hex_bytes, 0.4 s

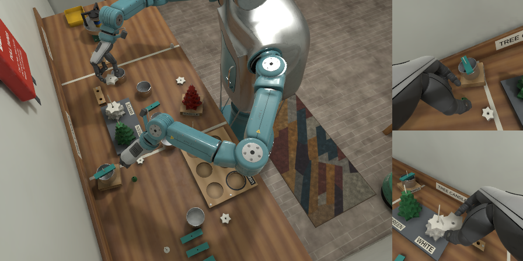R -341 844 714, 25 89 -38, -84 1 -54, 21, tips 15 21 124, 15 71 125, 7 45 63. L -227 905 390, -17 97 17, 73 1 68, 23, tips 16 -21 124, 16 -73 126, 6 -43 74. Base. Camera 1017, 0 87 49, 100 0 0

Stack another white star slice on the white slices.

8B696C7AE77A80B92BEF78008008008008008008008008005887538AC8CD82249CC3D800800800800800800800800800800800800
